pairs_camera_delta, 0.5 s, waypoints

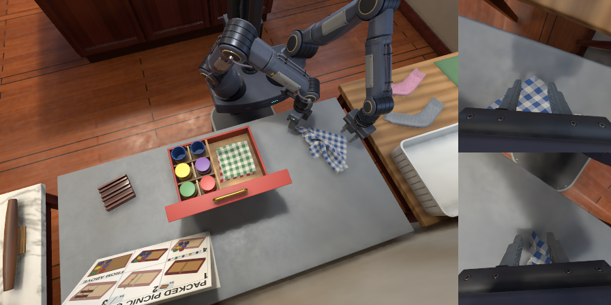R 284 -133 1012, 1 38 93, 60 -75 29, 40. L 509 -76 988, 2 38 93, 51 79 -34, 44. Base. Camera 1730, -2 -38 -93

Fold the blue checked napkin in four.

R: position x=+3 y=+14 z=+21 grip=-3 | L: position x=+1 y=+8 z=+19 rotation rx=+0.1 ry=-0.9 rz=-1.9 grip=+12 | base forward=+0 left=+0 turn_left=+0.0
